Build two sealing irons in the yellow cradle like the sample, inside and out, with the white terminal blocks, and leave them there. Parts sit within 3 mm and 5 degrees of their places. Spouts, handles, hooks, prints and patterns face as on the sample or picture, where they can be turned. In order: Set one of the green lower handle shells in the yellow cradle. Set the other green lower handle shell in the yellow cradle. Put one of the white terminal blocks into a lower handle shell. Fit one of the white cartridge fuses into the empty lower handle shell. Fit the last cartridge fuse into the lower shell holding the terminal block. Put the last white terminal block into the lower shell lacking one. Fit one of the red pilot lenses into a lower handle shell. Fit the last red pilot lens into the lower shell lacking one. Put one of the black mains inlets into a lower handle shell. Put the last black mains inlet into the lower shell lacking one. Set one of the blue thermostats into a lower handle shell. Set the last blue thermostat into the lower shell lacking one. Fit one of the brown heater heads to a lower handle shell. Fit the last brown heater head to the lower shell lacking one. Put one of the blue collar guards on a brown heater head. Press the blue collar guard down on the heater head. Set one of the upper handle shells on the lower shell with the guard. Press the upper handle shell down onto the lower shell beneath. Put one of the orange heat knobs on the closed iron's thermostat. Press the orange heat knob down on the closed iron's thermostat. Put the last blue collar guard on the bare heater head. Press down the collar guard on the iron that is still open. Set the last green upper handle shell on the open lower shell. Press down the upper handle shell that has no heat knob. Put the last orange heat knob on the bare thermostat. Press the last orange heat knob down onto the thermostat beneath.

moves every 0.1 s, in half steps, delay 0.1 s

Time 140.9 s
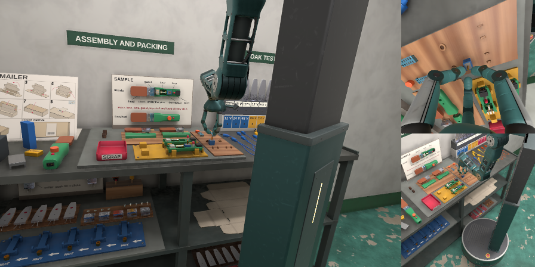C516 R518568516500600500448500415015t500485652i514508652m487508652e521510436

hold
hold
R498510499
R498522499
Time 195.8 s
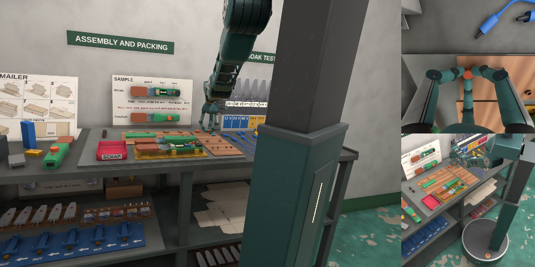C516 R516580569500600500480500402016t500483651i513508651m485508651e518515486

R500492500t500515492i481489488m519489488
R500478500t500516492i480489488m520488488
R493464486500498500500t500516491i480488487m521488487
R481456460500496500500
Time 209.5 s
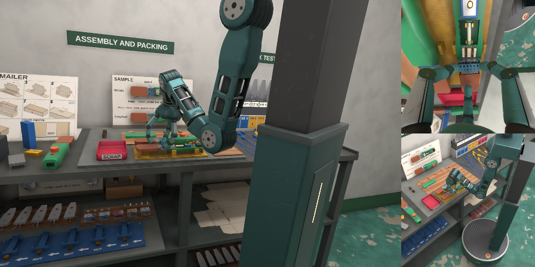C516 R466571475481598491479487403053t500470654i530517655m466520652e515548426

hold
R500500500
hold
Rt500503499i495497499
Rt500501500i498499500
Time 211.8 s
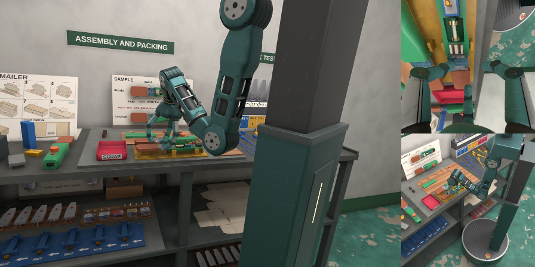C516 R468568467481598492479488403061t500462652i533519652m467519652e518548423

R500514496
R499520502
R501526503
R502530501t500498502
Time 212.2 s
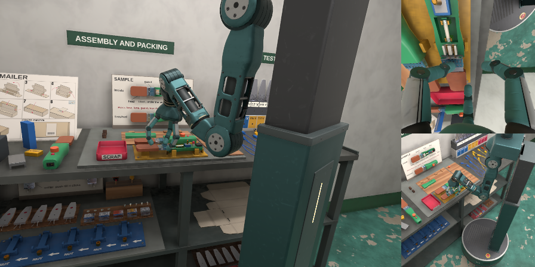C516 R468570467481598492479488403059t500464651i533519652m467519652e520548422

R500532500t500496503
R498530499t500494503
R498528495t500490504
R498516490t500488505
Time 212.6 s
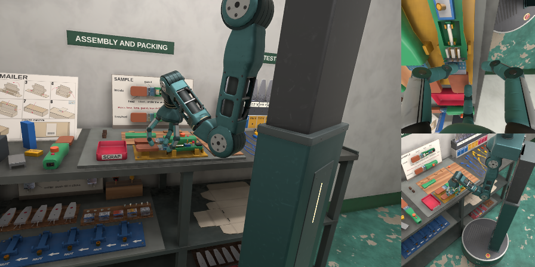C516 R468571468480598495479491403055t500469649i533519652m467519652e521548421

R497502488t500486506
R497490492t500487505
R497482497t500489503
R500482500t500492502
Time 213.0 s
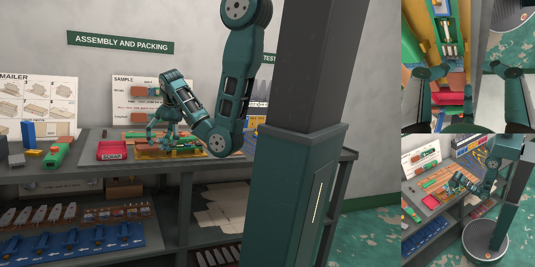C516 R468570466481598493479489403061t500461654i533519652m467519652e520549422

R502486501t500503499
R500492500t500507498
hold
hold
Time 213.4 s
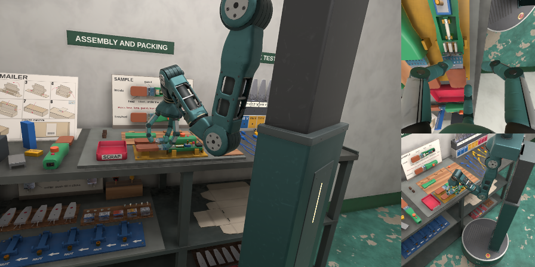C516 R468567466481598491479487403063t500458654i533519652m467519652e518548423

Rt500502499
R499500502t500498499i502501500m498501500
R492500512i503502500m497502500
R480500526
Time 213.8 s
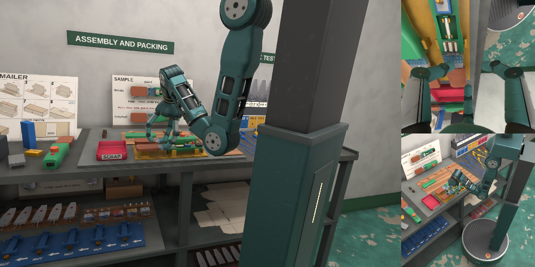C516 R468567466481598491479487403062t500460652i534520652m466520652e517548424

R460498550501502498500m499501500
R443498573502502496500
R433500584
R430500587503500497500
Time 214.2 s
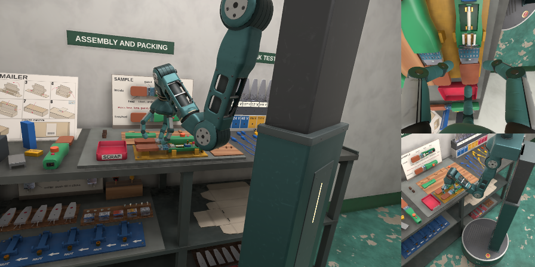C516 R459566478483598492478488403066t500459652i536521652m464521652e505545434

R432500588503500497500
R431500590503500497500
R429504589503500497500
R429506589505498498500
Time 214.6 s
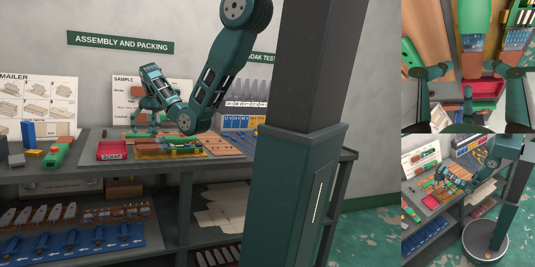C516 R446567495485599493478489403066t500459652i536521652m464521652e495539444

R432510588505498498500
R433512586505498498500
R437518577
R447524564504498500500
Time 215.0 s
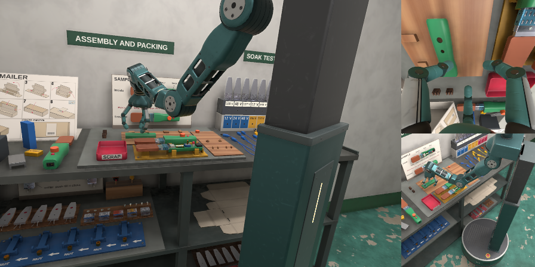C516 R431569513488599495480492402066t500459652i536521652m464521652e482527456

R468528541
R488524517
R497516503
hold
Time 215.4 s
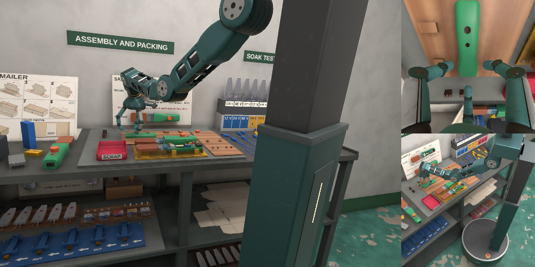C516 R424574522488599496480493402066t500459652i536521652m464521652e476518463

hold
R500500500500500500500
R500502500
R500510500
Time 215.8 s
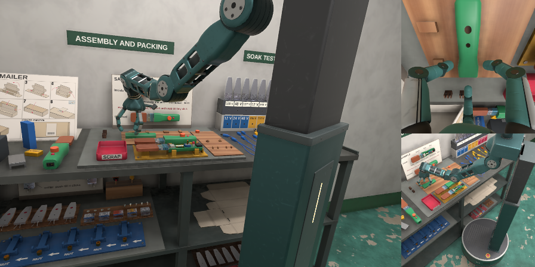C516 R424574522488599496480494402066t500459652i536521652m464521652e476518463

R500520500
R500524500
R500522500
hold
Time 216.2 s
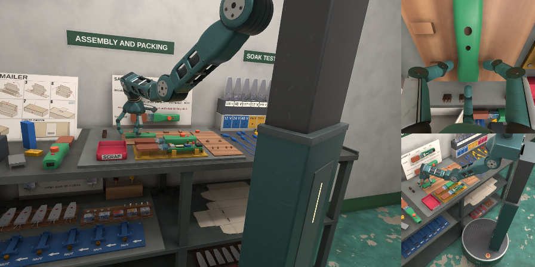C516 R424579522488599496480494402066t500459652i536521652m464521652e476518463

R500504500
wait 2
Rt500502500i498499500m502499500
Rt500508500i493496500m507496500
Rt500502500i499499500m501499500
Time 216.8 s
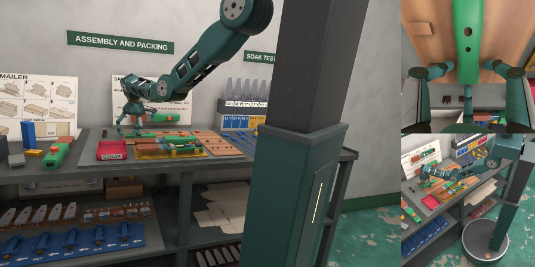C516 R424579522488599496480494402064t500460652i535520652m465520652e476518463

Rt500508498i489494497m511494497
Rt500518494i477487491m523486490
Rt500528489i466480483m534480482
Rt500527489i468481482m532482482
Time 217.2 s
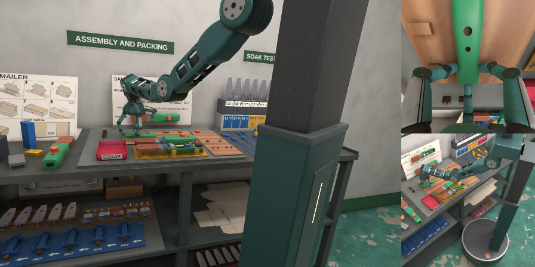C516 R424579522488599496480494402045t500468651i527515650m474515650e476518463

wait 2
Rt500525489i469482483m529483483
R500498500t500524490i470483484m528484484
R501486498
R504472495
R522454481
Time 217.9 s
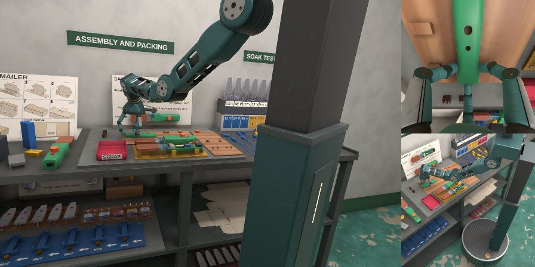C516 R424578522488599496480494402044t500469651i526515650m475514650e476518463

R544444465t500523490i471483484m527485485
R565446448501498498500i472483485m527485486
R576456438t500522491
R581468433499498497500
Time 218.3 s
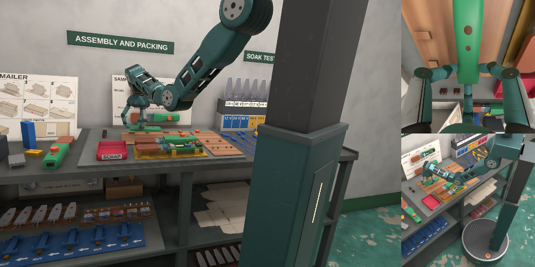C516 R432568516488599497481495402044t500469651i526515651m475514650e482527457

R582476434m526485486
R585482433
R586486431499500497500
R585490429
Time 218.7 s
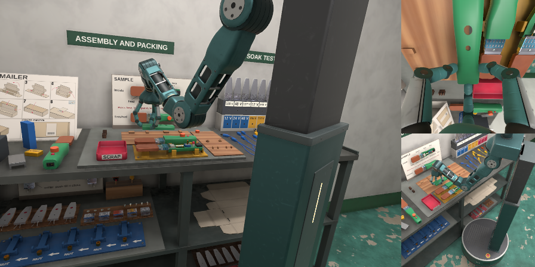C516 R451562500489599497481495402044t500469651i526515651m475514650e496540445

R585494429499500497500
R583500432500500496500
R582506434500502496500
R569516444
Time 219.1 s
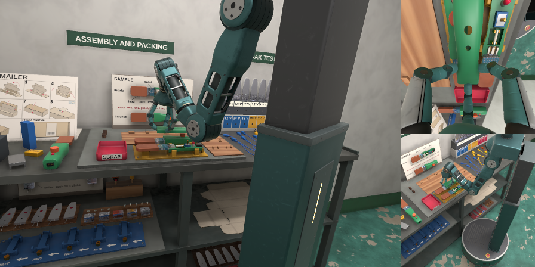C516 R467561487490599498481496402044t500469651i526515651m475514650e506545436

R555524457
R530528478498502499500
R510526492
R500516500499500497500
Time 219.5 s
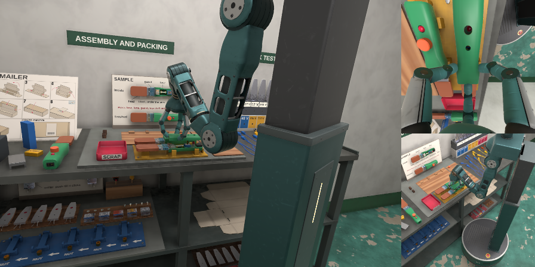C516 R478565478490600498480496402044t500469651i526515651m475514650e517548426

hold
hold
R500500500i473483485m526486487
hold
R500504500i473483485m526486487
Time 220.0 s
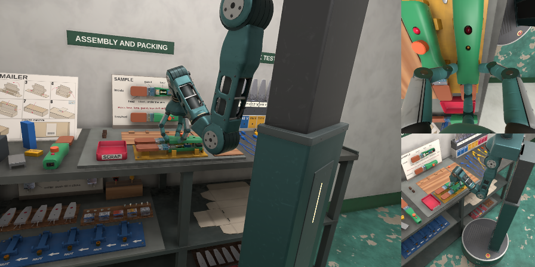C516 R478567478492600497480495402044t500469651i526515651m475514650e517548425

R500510500499500497500i473483485m526486487
R500512500i473483485m526486487
R498510499i473483485m526486487
R498508499i473483485m526486487
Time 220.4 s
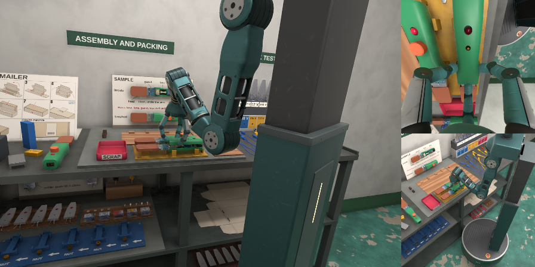C516 R478569478493600497480495402044t500469651i526515651m475514650e518548425

R498506499i473483485m526486487
R498506499i473483485m526486487
R498508499i473483485m526486487
R500510500i473482485m526486487
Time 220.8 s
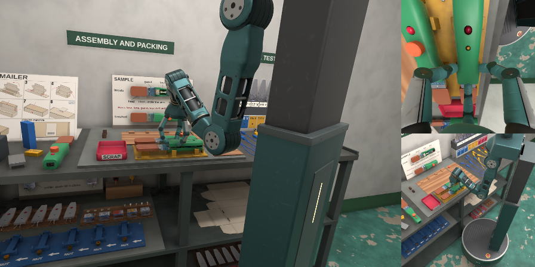C516 R478570478493600497480495402044t500469651i526515651m475514650e518548424

R500508500i473482485m526486487
Ri473482485m526486487
Ri473482485m526486487
Ri473482485m526486487
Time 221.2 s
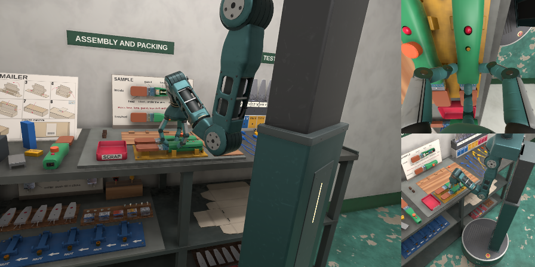C516 R478572478493600497480495402044t500469651i526515651m475515651e519548424

Ri473482485m526486487
Rt500516494i479486490m520489491
Rt500506499i493495498m507496498
Rt500499500i501500500m499500500
Rt500499500
Rt500499500i501501500m499501500
Rt500498500i501501500m499501500
hold
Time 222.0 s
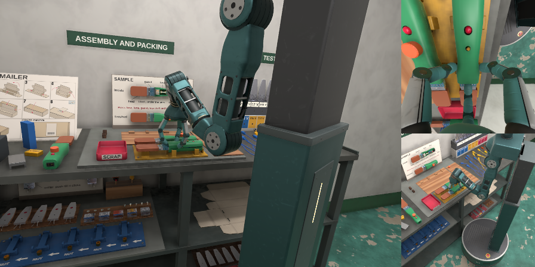C516 R478572478493600497480495402049t500467651i529516651m473516651e519548424

Ri501501500m499501500
Rt500500499
Rm499501500
R500498500t500499501i502501501m497502501
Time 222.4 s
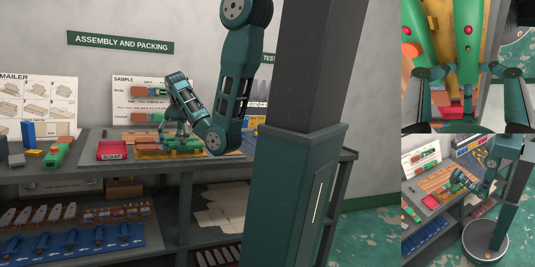C516 R478572478493600497480495402052t500465651i530517651m472516651e519548424

R500490500t500498502i502501501m496502501
R501478498t500498501i502501501
R507474494t500498500
R511476490i501501500m499501500
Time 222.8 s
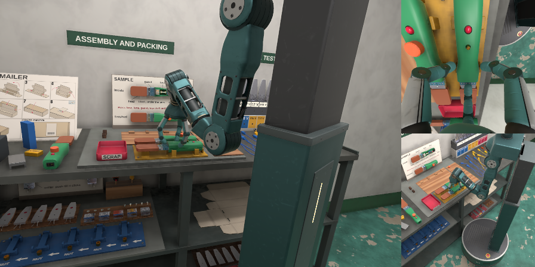C516 R478570478493600497480495402057t500463652i531518652m468518652e518548424

R523486478
R532494468
R529502474
R518506484
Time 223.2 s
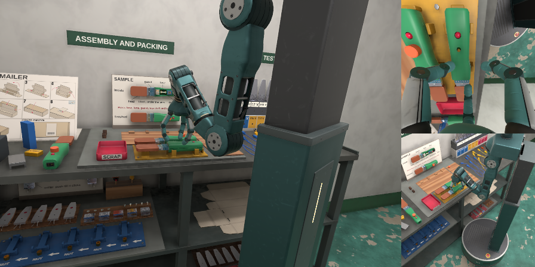C516 R483566473493600497480495402059t500462652i532519652m467519652e522549421

R508510493
R501514498
R499520502
R501524503t500499501
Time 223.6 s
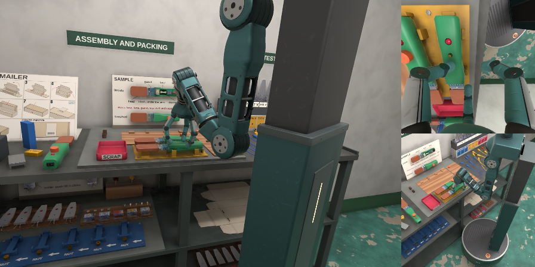C516 R485568471493600497480496402059t500463652i533519652m467519652e524549419

R501530503
R500534500t500496503
Rt500493504
Rt500491504
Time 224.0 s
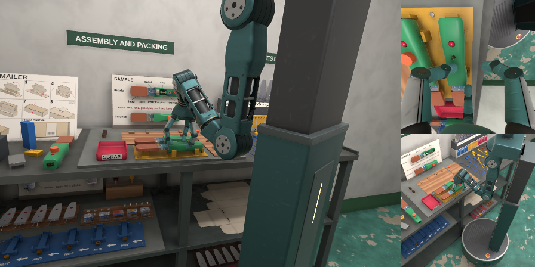C516 R485569473492600501479499402055t500468649i533519652m467519652e525548418

R498516495t500489505
R497502492t500488505
R497490492t500488505
R499482497t500489504
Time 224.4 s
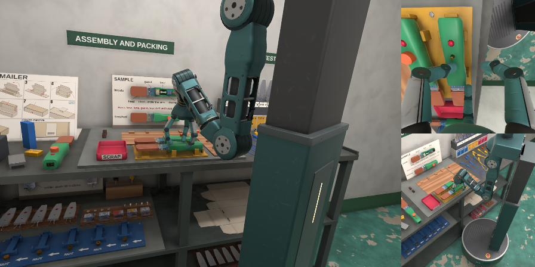C516 R485568472493600500480498402057t500465652i533519652m467519652e524549418

R500482500
R500486500t500504498
R500492500t500507497
hold
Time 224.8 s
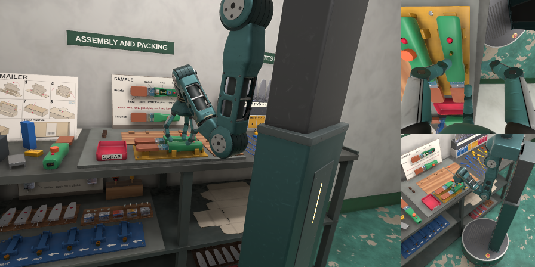C516 R485565471493600497480496402063t500456655i533519652m467519652e522549420

hold
R501494512500504500500t500503500i498499500m502499500
R505488528500510500500t500508500i493496500m507496500
R510488560499518497500t500512500i490494500m510494500
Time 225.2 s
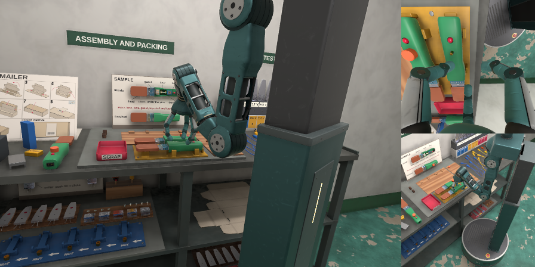C516 R485564472493600497479495402059t500462653i532519652m468519652e521549421

R513490587499524497500t500503500i499499500m501499500
R517496604500526496500t500509497i490494496m510494496
R519500609500524496500t500503500i498499500m502499500
R519502609502522496500t500504501i498499501m502499501
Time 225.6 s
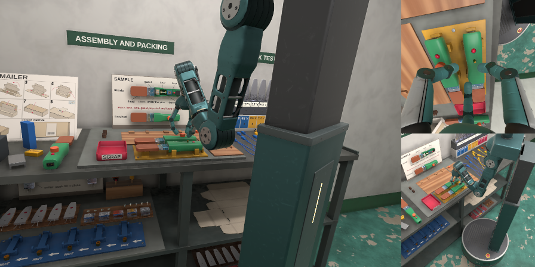C516 R488562489494600497464495407041t500471652i525514651m475514651e514547433

R519502609502520496500t500499501i501501501m499500501
R519506609502518496500t500512495i485491493m515491493
R518508611502518496500t500501500i499499501m501499501
R518510611503516497500t500505499i496497499m505497499
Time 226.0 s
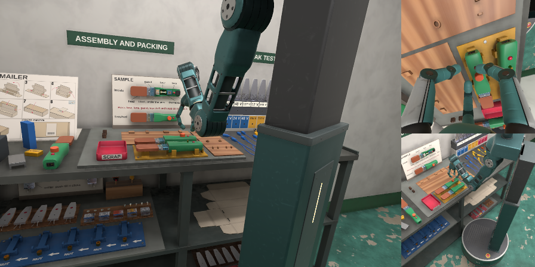C516 R492563515496600497449496414021t500481650i516509649m484509649e509540453

R519510609503514497500t500494502i506504503m494504503
R517512609503512497500
R517514609503512497500
R517518609503510497500i502501501m498501501
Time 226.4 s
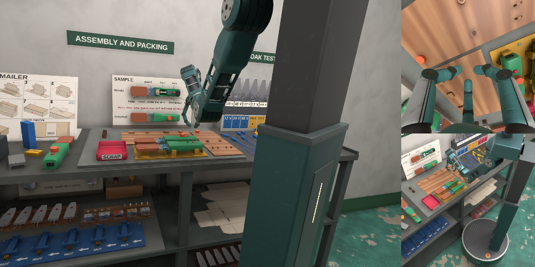C516 R497566538498600498440497420031t500476652i520512652m480512652e507530469

R515522608503510497500
R514526596503508497500
R510528579504506500500
R506528551504504500500
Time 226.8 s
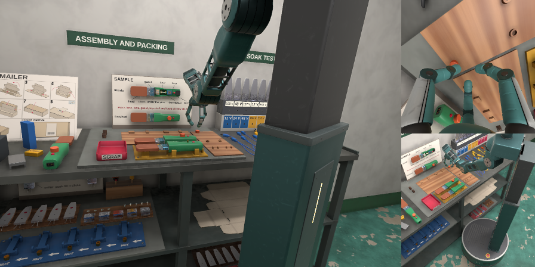C516 R500570559500600498435499424033t500475652i521512652m478512652e506515484

R501524522
R498516505
hold
hold
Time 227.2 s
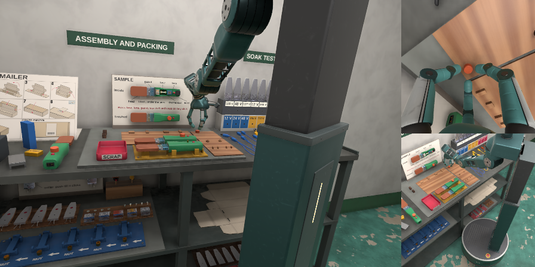C516 R501574564500600500434500425033t500475652i522512652m478512652e506511487

hold
R498512499
R498520499
R498524499
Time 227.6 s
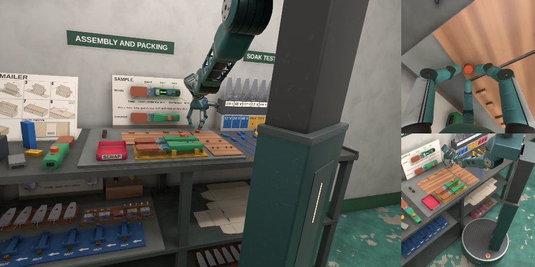C516 R501575564500600500434500425033t500475652i522512652m478512652e506511487

R499520502
R500514500
hold
hold
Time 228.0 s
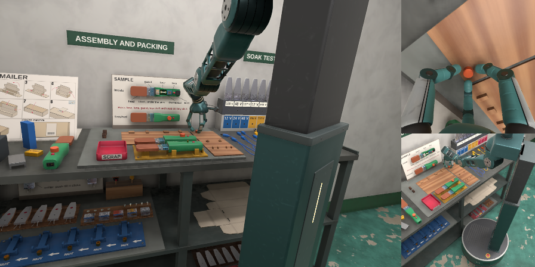C516 R500580564500600500434500425033t500475652i522512652m478512652e506510488

hold
Rt500504500i496498500m504497500
hold
Rt500504501i496498500m504497500
Rt500504501i496498500m505497500
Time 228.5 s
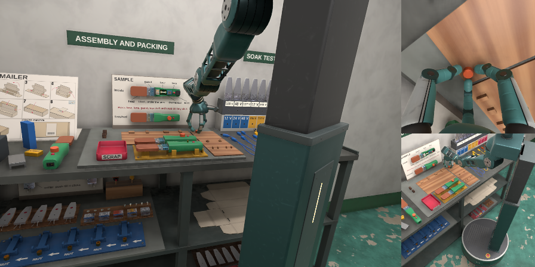C516 R500580564500600500434500425026t500479652i519511652m482511653e506510488

Rt500504500i496498500
Rt500504498i495497498m505497498
Rt500511494i486492492m514492492
Rt500517491i478488486m521488486
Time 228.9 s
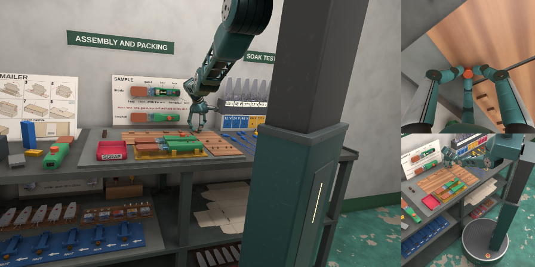C516 R500580564500600500434500425020t500482653i516509653m485509653e506510488

Rt500516492i480488487
Rt500518491i478487486m521488486
R500492500i476486485m522487486
R500480500t500519490i476486484m522487485
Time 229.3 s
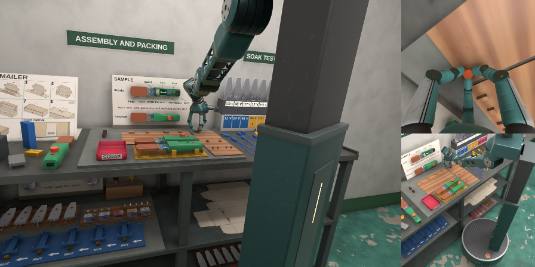C516 R500580564500600500434500425016t500483651i515508651m487507651e506510488

R498470486
R496464461500496500500i477486485m521488486
R491462437500494500500
R490464414498494499500t500518491
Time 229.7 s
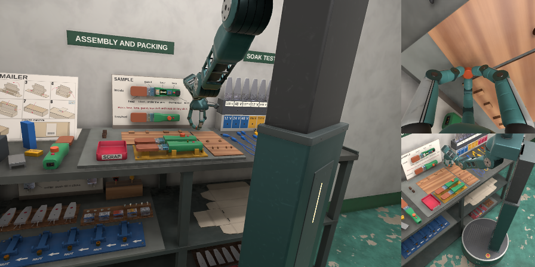C516 R500574560500600501434500424016t500483651i514508651m487507651e506517483

R488466400498492499500
R488470396498492499500
R487474393497490501500
R489478394497490501500t500517491i478487486m520488487
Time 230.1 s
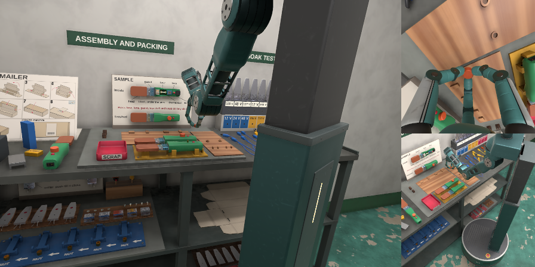C516 R498567541500600501438501421016t500483652i514508651m487507651e507531468

R489480394498488499500
R487482393498488499500
R488484391498488499500
R488486391498486499500
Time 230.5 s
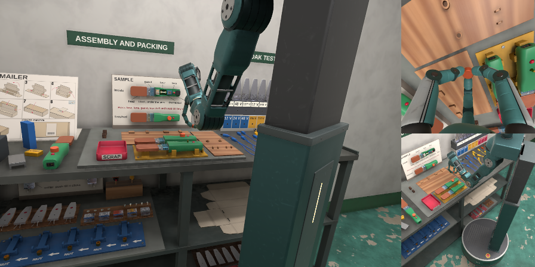C516 R495562519500600501445501416016t500483652i514508651m487507651e509540453

R488488391498482499500
R487492393497482501500
R489500398497482501500
R490510414498484499500
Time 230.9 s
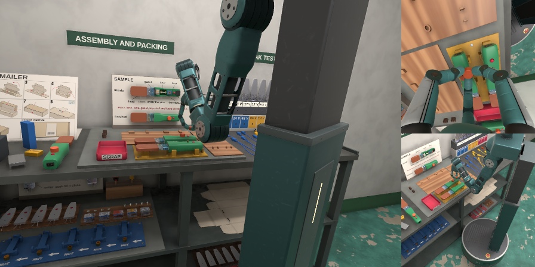C516 R493560496500600501455501411016t500483652i514508651m487507651e512546438

R493518438498486499500
R495522467
R498522490
R498514499
